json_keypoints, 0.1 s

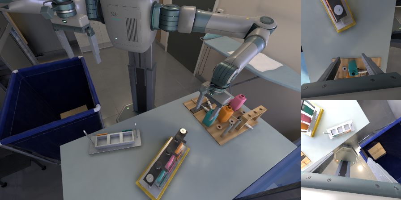R 439 -55 471, 0 0 -100, 0 -100 0, 128. L 360 529 214, 0 -1 -100, -62 -79 1, 80. Base. Camera 865 381 789, -64 -20 -74, -30 95 1
{"right": {"points": [439.1, -55.1, 591.1, 438.7, 18.7, 471.0, 438.8, -129.3, 471.2]}, "left": {"points": [360.6, 529.4, 334.3, 329.3, 489.5, 214.7, 390.8, 568.0, 214.0]}, "base": [0.0, 0.0, 0.000]}

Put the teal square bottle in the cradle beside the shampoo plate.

{"right": {"points": [439.0, -55.1, 590.9, 438.8, 18.6, 470.7, 438.8, -129.4, 471.0]}, "left": {"points": [308.9, 573.2, 305.1, 280.5, 531.7, 185.2, 337.1, 613.8, 184.9]}, "base": [0.1, -0.1, 0.000]}
